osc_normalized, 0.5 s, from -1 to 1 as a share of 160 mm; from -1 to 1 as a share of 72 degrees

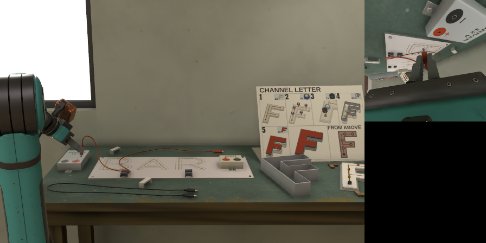R 526 -31 81, 39 -58 -71, 83 56 -1, 11. Camera -915 -343 533, 97 -3 -24, -3 -100 0

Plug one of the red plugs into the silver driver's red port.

[0.149, 0.163, -0.073, -0.096, -0.043, -0.189, 1.00]
